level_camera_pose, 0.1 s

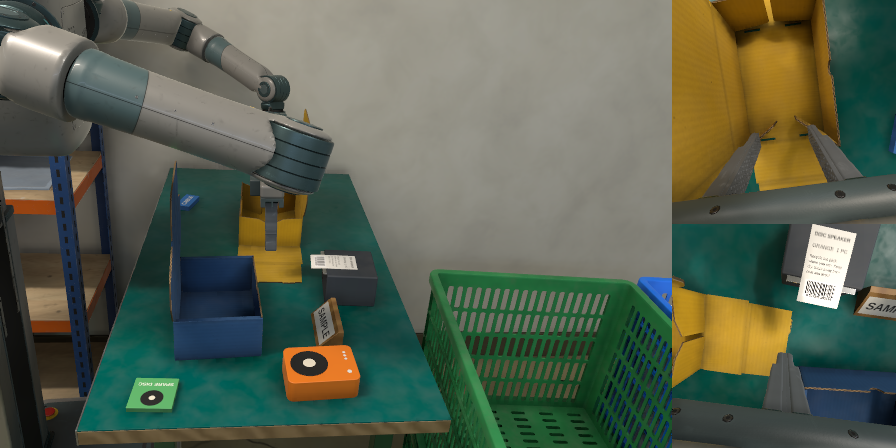R -91 599 1136, 3 100 1, 12 0 -99, 0. L -129 603 1506, 3 99 -14, -99 1 -13, 71. Base. Camera 695, 4 43 90, 100 -9 0
R477650534503600501512500401000 L468651627503599486401501487071 B500500500

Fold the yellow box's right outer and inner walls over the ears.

R476660528500600500512500401000 L467653626501599486401500487071
